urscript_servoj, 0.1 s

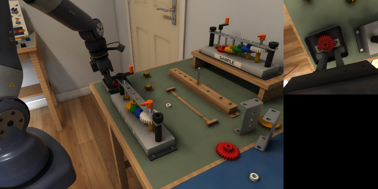R joints -13 26 102 -7 45 44, 457 73 839, 13 -6 -99, -44 -90 0, 26. Torso joints 395. Base. Camera 17 -516 1215, 62 59 -52, 66 -75 -6
servoj([-0.2296, 0.4497, 1.7864, -0.1268, 0.7927, 0.7690])
rq_move(195)
set_torso([0.395])
set_base([0.000, 0.000, 0.0000])

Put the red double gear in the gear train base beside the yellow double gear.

servoj([-0.2283, 0.4384, 1.7814, -0.1242, 0.8085, 0.7645])
set_base([0.000, 0.000, -0.0004])
